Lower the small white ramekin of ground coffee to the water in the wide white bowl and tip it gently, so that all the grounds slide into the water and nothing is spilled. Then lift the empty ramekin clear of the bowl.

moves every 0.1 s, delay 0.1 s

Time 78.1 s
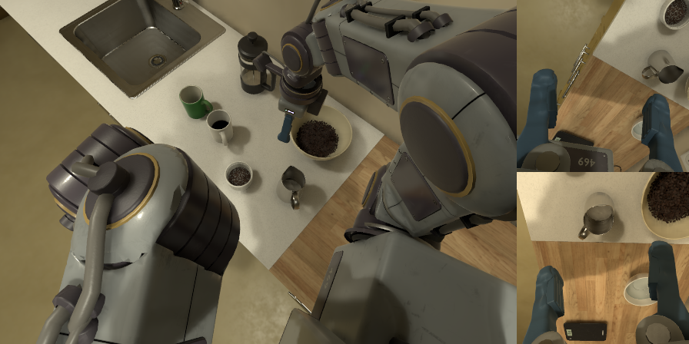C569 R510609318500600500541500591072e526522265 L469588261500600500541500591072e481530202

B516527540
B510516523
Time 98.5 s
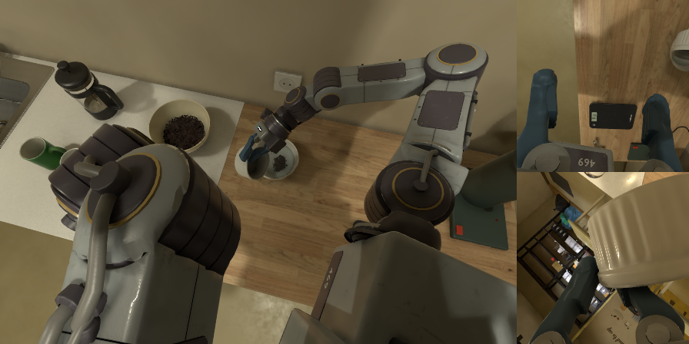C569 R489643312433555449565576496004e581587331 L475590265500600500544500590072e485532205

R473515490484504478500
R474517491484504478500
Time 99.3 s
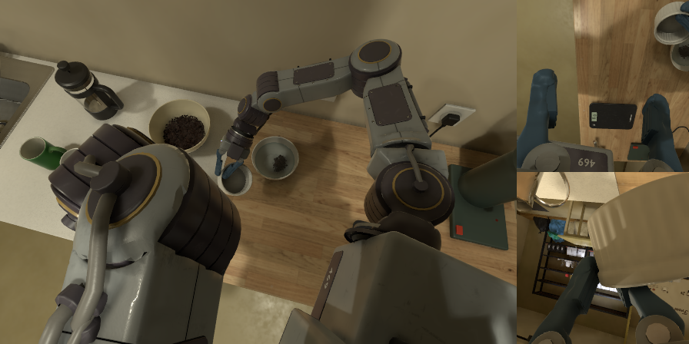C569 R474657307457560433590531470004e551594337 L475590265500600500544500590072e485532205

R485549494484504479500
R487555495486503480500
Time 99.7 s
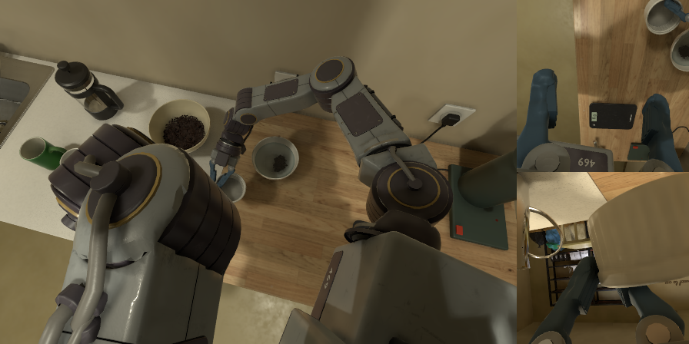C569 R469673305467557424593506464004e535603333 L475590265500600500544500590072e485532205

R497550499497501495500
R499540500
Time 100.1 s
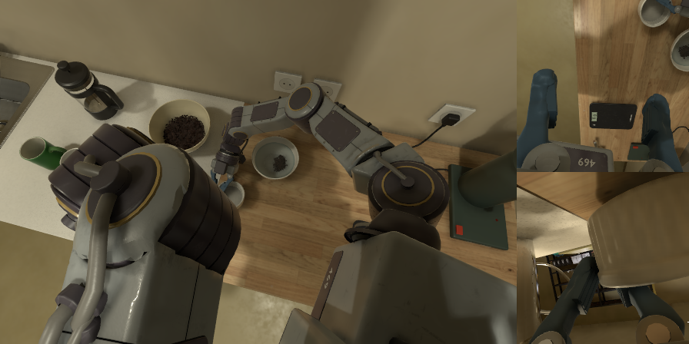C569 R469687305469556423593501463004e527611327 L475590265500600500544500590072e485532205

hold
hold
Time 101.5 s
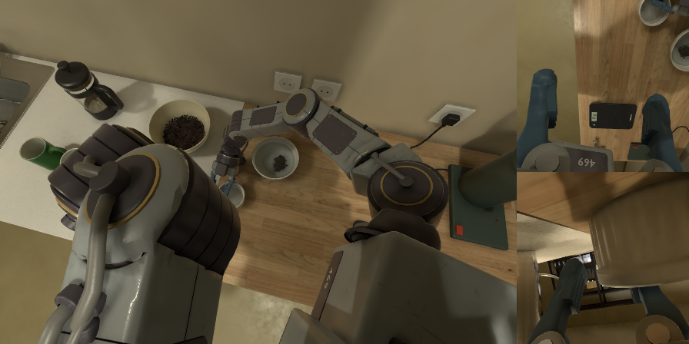C569 R469688305469556423593500463033e527612327 L475590265500600500544500590072e484532205

R505463513
R506453518500500500516
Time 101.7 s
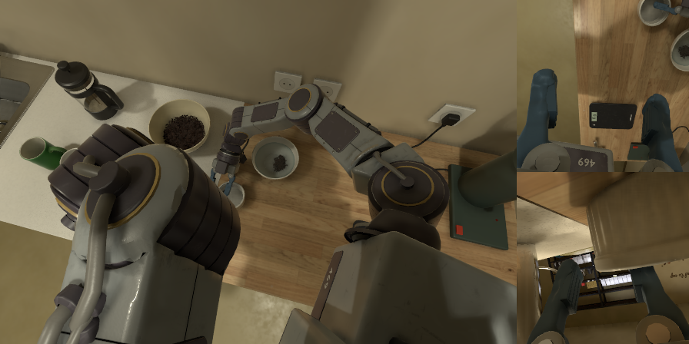C569 R470683306469556423593500463045e529608329 L475590265500600500544500590072e484532205

R508450520
R508453521500500500506e517473514
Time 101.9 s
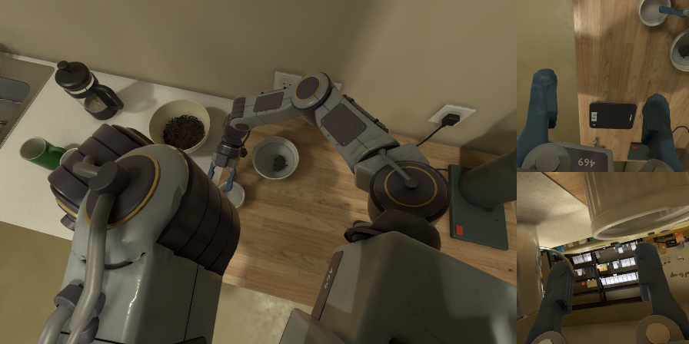C569 R471675310469556423593500463053e532603332 L475590265500600500544500590072e484532205

R508460518
R507468515499499500500
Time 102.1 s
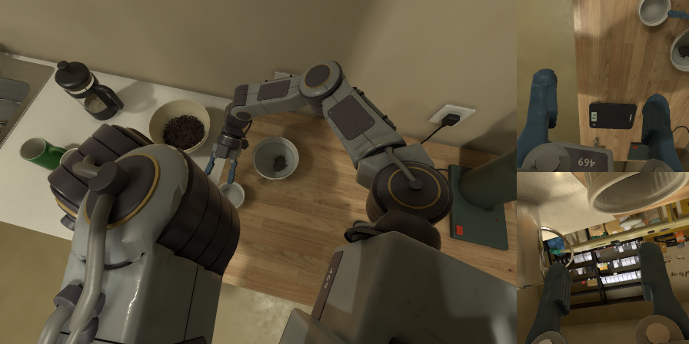C569 R472669313469557424593500462058e535599334 L475590265500600500544500590072e484532205

R504479510
hold
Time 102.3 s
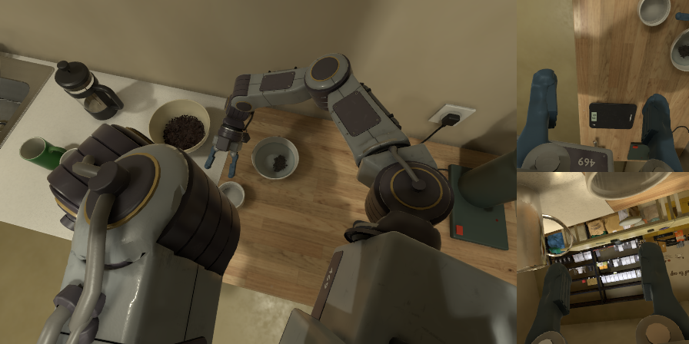C569 R473664315469556423593500463058e536597335 L475590265500600500544500590072e484532205

hold
R500498500
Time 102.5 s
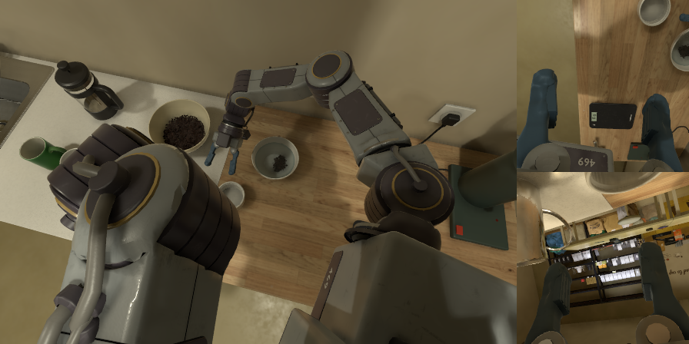C569 R473663315469556423593500463058e536596335 L475590265500600500544500590072e485532205

hold
hold
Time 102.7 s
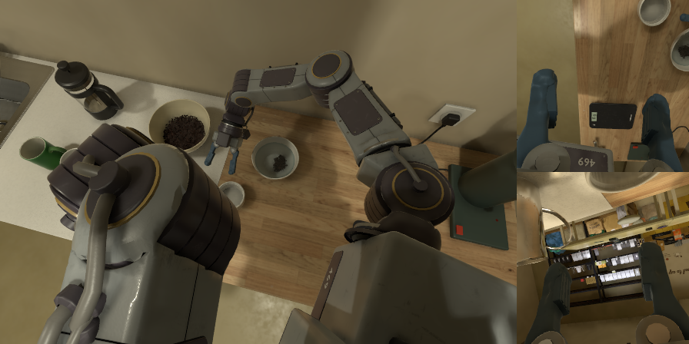C569 R473663315469556423593500463058e536596335 L475590265500600500544500590072e485532205

hold
hold
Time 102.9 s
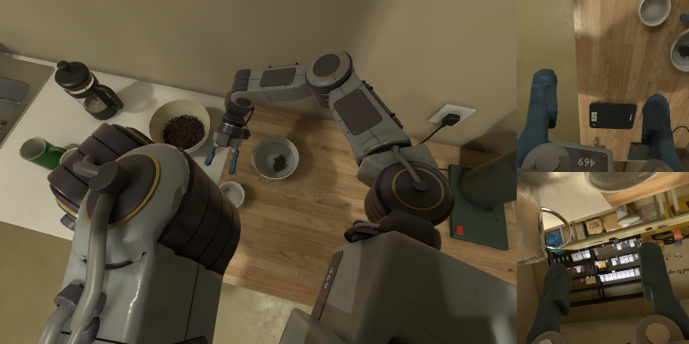C569 R473663315470556423593500463058e536596335 L475590265500600500544500590072e485532205

hold
hold
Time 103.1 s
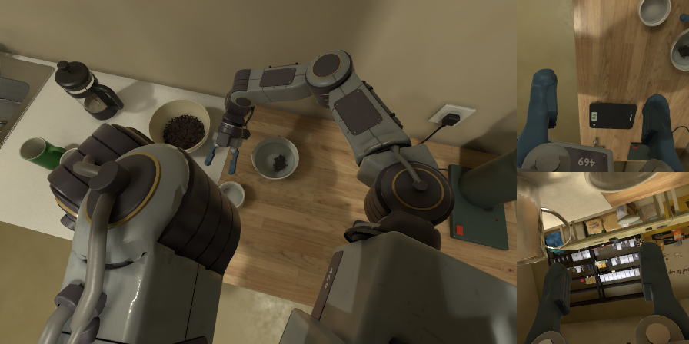C569 R473663315470556423593500463058e536596335 L475590265500600500544500590072e485532205

hold
hold
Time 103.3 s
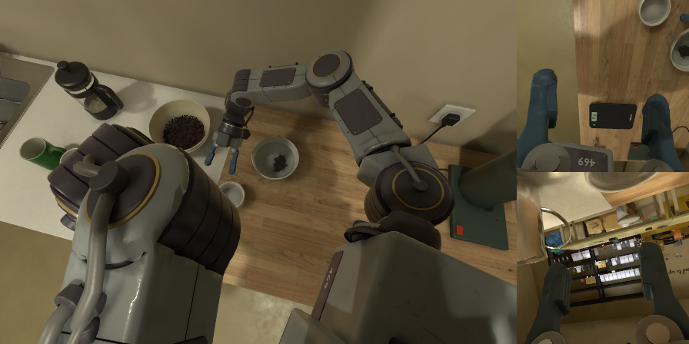C569 R473663315470556423593500463058e536596335 L475590265500600500544500590072e485532205

hold
hold
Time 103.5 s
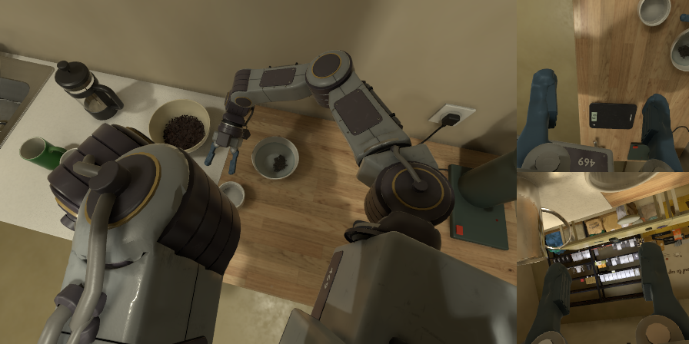C569 R473663315470556423593500463058e536596335 L475590265500600500544500590072e485532205

hold
hold
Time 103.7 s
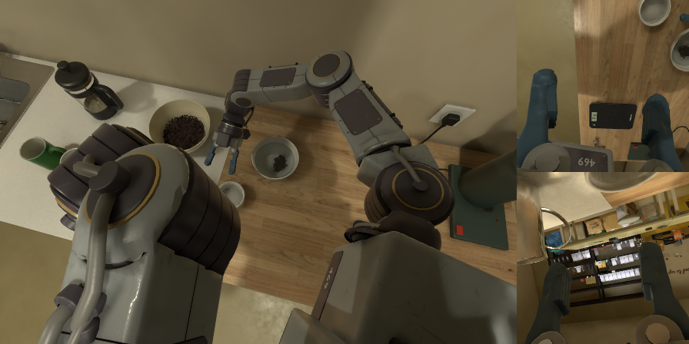C569 R473663315470556423593500463058e536596335 L475590265500600500544500590072e485532205

hold
hold
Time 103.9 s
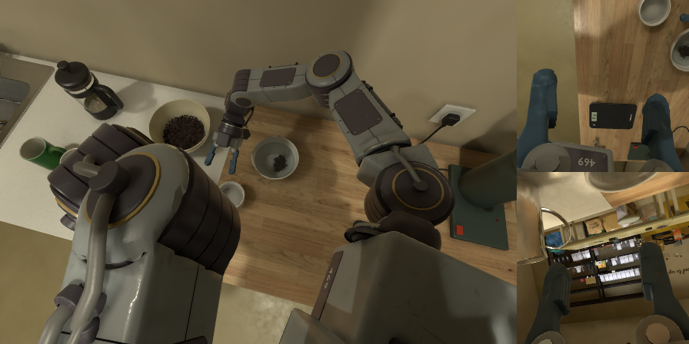C569 R473663315470556423593500463058e536596335 L475590265500600500544500590072e485532205

done
